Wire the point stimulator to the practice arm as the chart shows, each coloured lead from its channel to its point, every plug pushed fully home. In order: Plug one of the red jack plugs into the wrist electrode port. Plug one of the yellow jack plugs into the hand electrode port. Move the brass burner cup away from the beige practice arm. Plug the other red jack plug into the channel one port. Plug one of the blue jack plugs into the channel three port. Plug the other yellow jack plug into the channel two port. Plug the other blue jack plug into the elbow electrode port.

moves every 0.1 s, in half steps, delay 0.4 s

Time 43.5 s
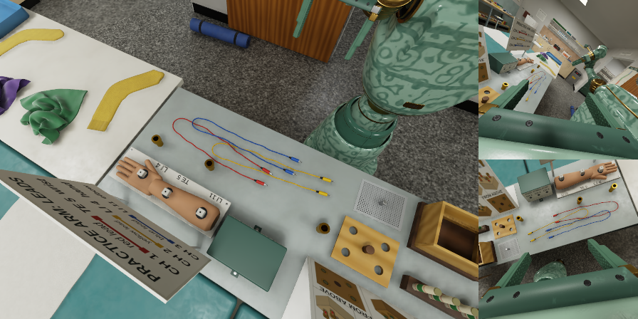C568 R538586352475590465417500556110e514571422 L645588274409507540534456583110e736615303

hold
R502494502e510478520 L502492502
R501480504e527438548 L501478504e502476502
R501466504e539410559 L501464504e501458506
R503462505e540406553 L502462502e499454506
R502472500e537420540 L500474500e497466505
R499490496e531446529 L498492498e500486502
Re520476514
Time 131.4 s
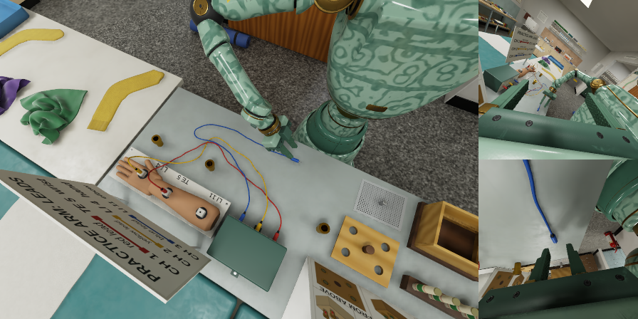C568 R537675329559575471544500590032e474595397 L609581266408507540533456584110e700606296

R502514500
R500504500
R500500500
R500500500500500500468
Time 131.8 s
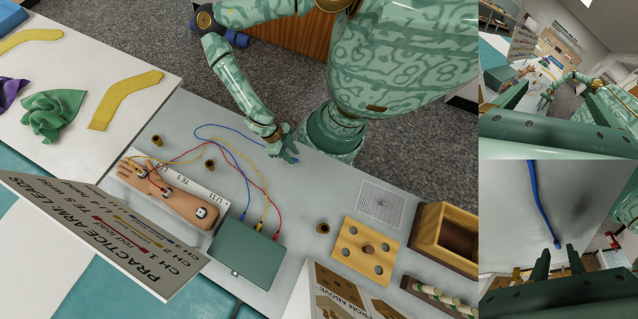C568 R539681326559575471544500590032e475601393 L609581266408507540533456584110e700606296

hold
hold
hold
hold
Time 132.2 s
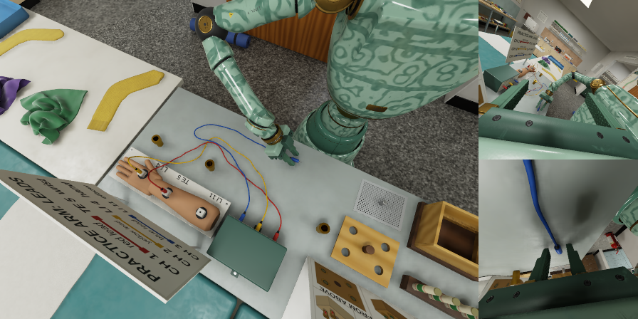C568 R540683326559575471544500590032e476603393 L609581266408507540533456584110e700606296

hold
R498484502500500502500
R500466502
R515446497503498505500
R533430490504496509500
R544420482505492513500
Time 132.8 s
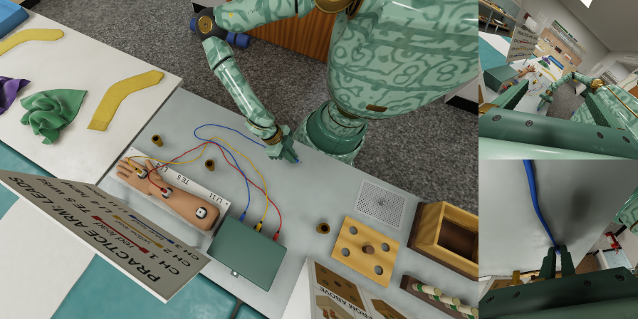C568 R540684326559575471544500590011e476603393 L609581266408507540533456584110e700606296

R552418476505492515500e502502447
R548418463507490518500
R540420453506490520500
R530422443508490522500
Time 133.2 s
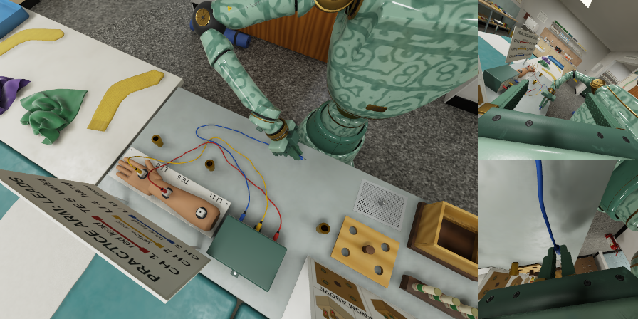C568 R543673325556578473543500590011e474599392 L609581266408507540533456584110e700606296

R521424437507488524500
R508428430509486528500
R497432424508486530500
R486438420507486534500
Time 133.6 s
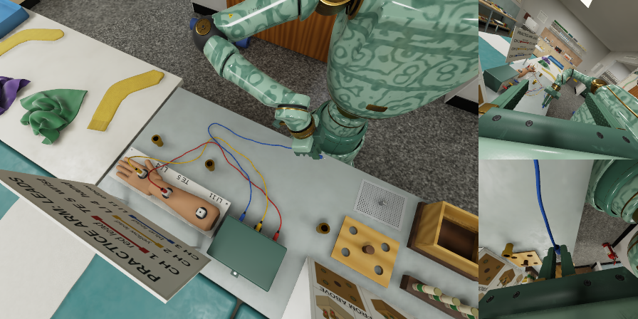C568 R553655316547586480537501593011e476600378 L609581266408507540533456584110e700606296

R473444421505486534500
R460454425505484536500
R449462429505484536500
R440472435503484535500
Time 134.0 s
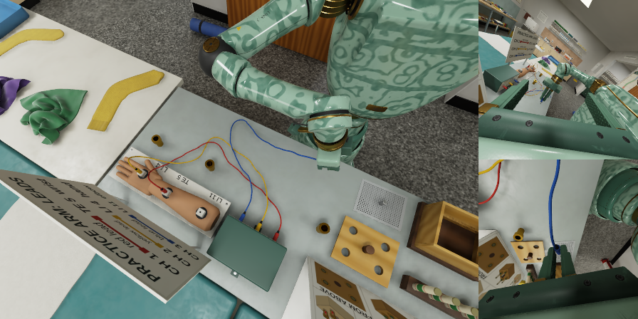C568 R555639301532594490527501596011e483594353 L609581266408507540533456584110e700606296

R430480443501484535500
R418488453501486537500
R410496461501486537500
R404504470499484536500
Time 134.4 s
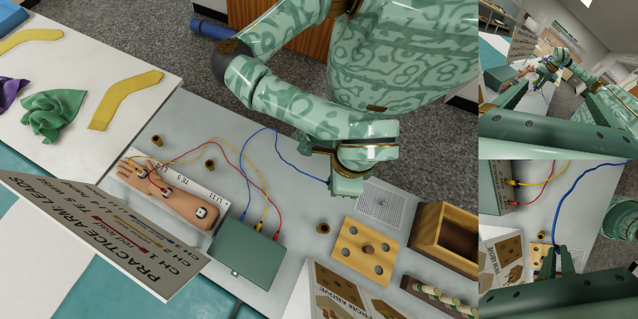C568 R547629285508600498516501599011e493582337 L609581266408507540533456584110e700606296

R398510477499484536500
R392518488497484534500
R391526496497484534500
R389532506495484536500
